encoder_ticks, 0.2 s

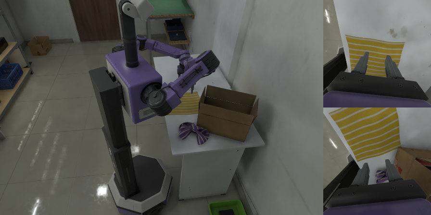R joints 118 0 51 94 104 64 0, 440 39 192, 0 0 -100, 83 -56 0, 48. L joints 79 47 86 94 53 94 81, 524 218 140, 0 0 -100, 88 -48 0, 48. Torso joints 799. Base. Camera -275 -878 1102, 36 64 -68, 87 -49 -1
3386,2048,2633,3112,3235,2777,2046,48,2945,2587,3025,3116,2656,3115,2970,48,799,0,0,2048

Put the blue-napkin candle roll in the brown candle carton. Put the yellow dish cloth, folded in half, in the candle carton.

3309,2017,2600,3078,3198,2721,2025,48,2895,2571,3021,3096,2639,3066,3020,48,799,0,0,2048
